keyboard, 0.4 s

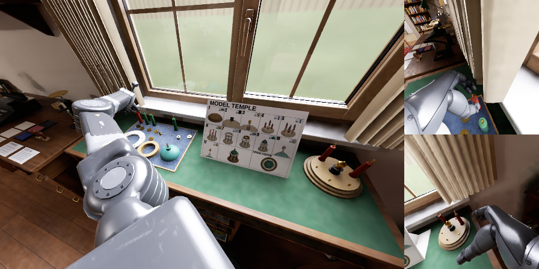R 606 384 115, -47 60 65, 83 4 56, 96, tips 15 -12 123, 21 106 124, 4 106 125, -13 107 122, -28 104 102. L -463 474 762, 16 89 42, 94 0 -35, 30, tips 15 -25 125, 24 -69 125, 6 -70 126, -10 -40 66, -21 -39 60. Base. Head 54 41. Camera 583, -3 68 73, 100 5 0

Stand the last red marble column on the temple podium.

L> a2 f17 w1 x16 thumb 0 -4 0 index 0 6 0 middle 0 7 0
